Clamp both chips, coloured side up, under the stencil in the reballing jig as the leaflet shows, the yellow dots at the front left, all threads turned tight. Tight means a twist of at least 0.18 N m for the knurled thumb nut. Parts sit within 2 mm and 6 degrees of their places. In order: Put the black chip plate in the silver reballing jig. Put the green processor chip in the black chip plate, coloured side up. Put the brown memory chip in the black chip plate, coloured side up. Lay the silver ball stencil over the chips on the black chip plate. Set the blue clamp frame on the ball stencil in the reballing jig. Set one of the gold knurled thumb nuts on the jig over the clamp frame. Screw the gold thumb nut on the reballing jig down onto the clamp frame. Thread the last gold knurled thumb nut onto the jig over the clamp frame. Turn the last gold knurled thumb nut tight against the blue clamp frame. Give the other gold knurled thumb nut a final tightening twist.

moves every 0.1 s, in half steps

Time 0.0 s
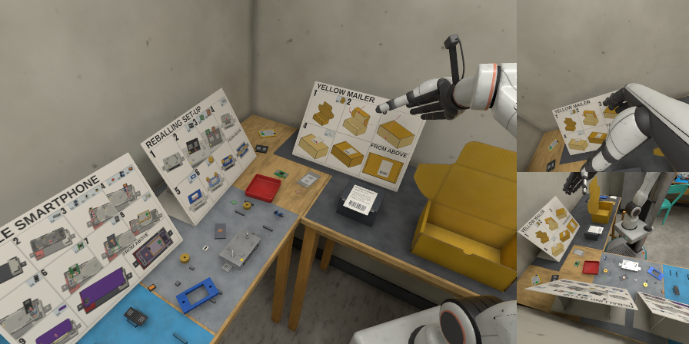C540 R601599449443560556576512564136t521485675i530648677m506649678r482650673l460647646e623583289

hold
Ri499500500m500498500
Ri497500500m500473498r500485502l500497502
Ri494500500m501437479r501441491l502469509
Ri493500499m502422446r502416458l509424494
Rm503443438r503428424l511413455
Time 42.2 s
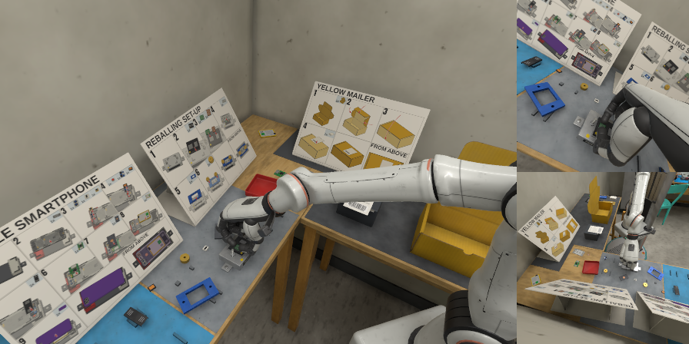C540 R490681387492599489416499555001t524549655i526581657m509564591r486560582l469558574e607577332

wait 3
Rt500502499i500498499
Rt500499500i500499500
Ri500501500
Rt500498500i500502500
Rt500497500i500503500
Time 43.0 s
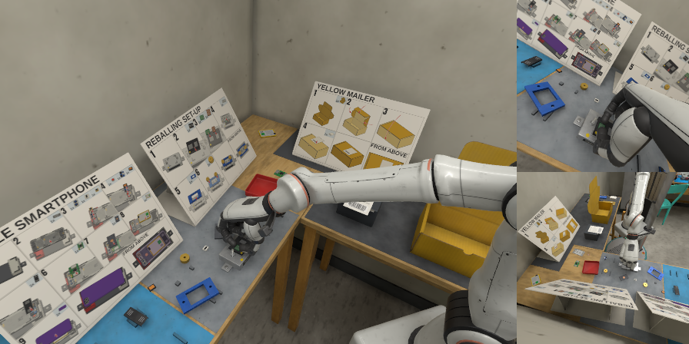C540 R490681387492599489416499555003t524549654i526581657m509564591r486560582l469558574e607577332

hold
R502498499i499503500
Rt500498501
hold
hold
R504468502501502502500t500496500i499503500m500500501r500500501l500500501
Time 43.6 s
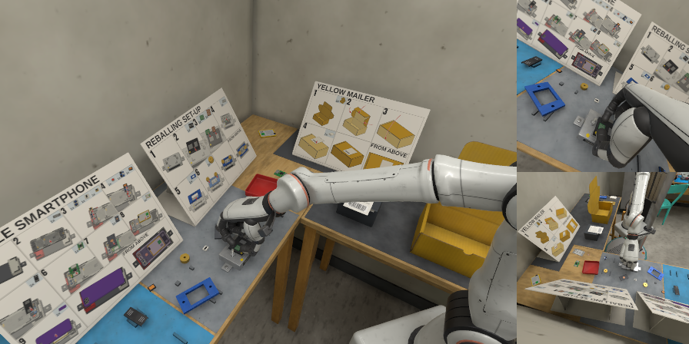C540 R490681387492599489416499555007t524546655i525585657m509564591r486560582l469558574e607577332

R507442505502506503500t500495500i499504500m500499507r500500504l500499502
R514442512508514507500t500498500m500498510r500500505l501496505
R521464514512520509500t500501500i500501500m500499510r500500506l501496505
R522476515514522512500t500503500m500500507l501497504
R521484517514522512500t500502500m500500503l501500502
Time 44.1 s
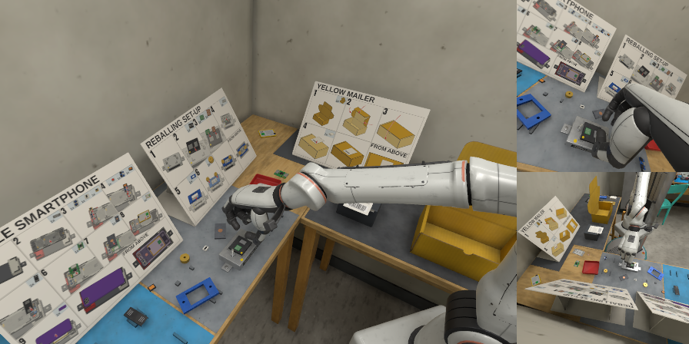C540 R494669391482598500427487567010t524544655i525589657m509562603r486560589l470554580e617576326

R520488515513520510500m500500503r499500503l501500502
R518490516511520511500l501500502
R518492516511518511500r500499502l500500502
R520494515510518510500r500499502l500501502
R521494517509522511500
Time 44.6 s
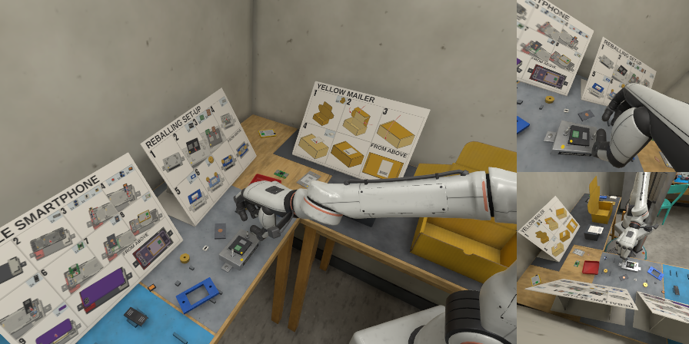C540 R498667396473595513442473577009t524545655i525589657m509562605r486559592l470554583e623576323

R525494521508526514500r500499501
R532492531506536518500r500499501l500501501
R538490542505544519500
R548492554499554521500r500499501
R557492569492566522500
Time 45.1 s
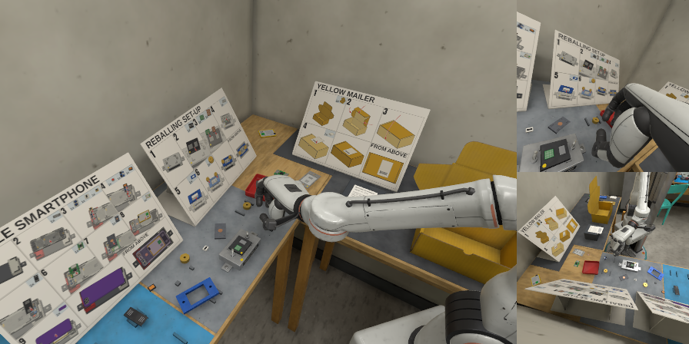C540 R507665408465589528483465592009t524545655i525589657m509562605r486558593l469555585e626576322

R565498579485574520500
R566502580481576518500
R565508579481576518500
R563512577482576516500
R565518579479576512500
